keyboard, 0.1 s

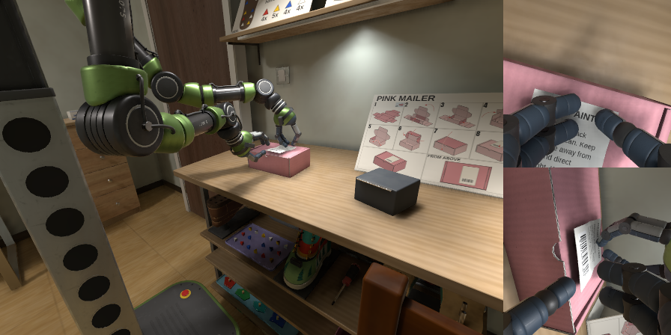R 23 248 848, 64 36 68, 25 -93 26, 17, tips 0 -18 145, 12 17 146, -12 16 146. L 136 267 950, 17 97 19, 84 -4 -53, 12, tips 0 15 145, 12 -14 146, -12 -14 146. Base. Camera 1147, -3 36 93, 100 9 0

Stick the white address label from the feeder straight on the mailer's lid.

L> z4
